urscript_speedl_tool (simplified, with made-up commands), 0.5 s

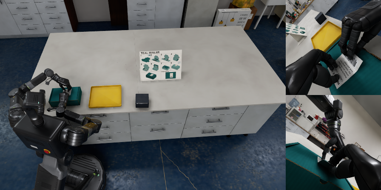R -697 1362 1152, -5 64 76, -4 -76 64, 0, tips 15 40 124, 24 53 125, 7 53 125, -10 43 56, -22 42 51. L -704 1369 1226, 0 100 0, -100 0 9, 18, tips 14 -30 124, 24 -63 125, 6 -63 125, -10 -40 66, -22 -39 59. Base. Camera 1466, 0 76 65, 100 0 0

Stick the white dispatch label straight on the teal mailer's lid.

right: speedl(in_tool([-0.001, 0.004, -0.006, 0.00, 0.00, 0.00]), a=5)
right: rq_move(204)
right: set_thumb([0.000, -0.027, 0.000])
right: set_index([0.001, 0.024, 0.000])
right: set_middle([0.000, 0.024, 0.000])
right: set_ring([0.001, -0.001, 0.004])
right: set_little([-0.001, 0.001, 0.006])
left: speedl(in_tool([0.046, -0.007, 0.031, 0.00, 0.00, 0.00]), a=5)
left: rq_move(209)
left: set_thumb([-0.001, 0.001, 0.000])
left: set_index([0.000, 0.000, 0.000])
left: set_middle([0.000, 0.000, 0.000])
left: set_ring([0.000, 0.000, 0.000])
left: set_little([0.000, 0.000, 0.000])
set_base([0.000, 0.000, 0.000])
